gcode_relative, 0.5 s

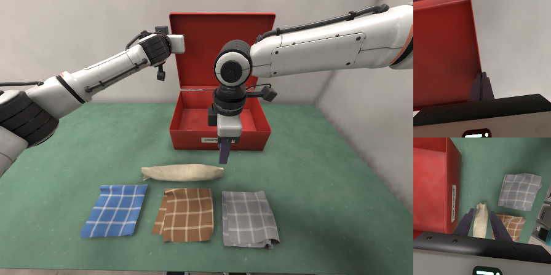R 428 -48 929, 4 0 -100, -100 2 -4, 48. L 830 135 1143, 100 -2 -9, 2 100 0, 3. Base. Head 0 46. Camera 151 1 1279, 70 0 -72, 0 -100 0

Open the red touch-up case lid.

T1 G91 G1 X-0.4 Y0.6 Z-23.5 A0.1 B2.0 C0.0 S48.3
T2 G91 G1 X4.1 Y-0.1 Z0.5 A-0.5 B0.3 C0.0 S4.4
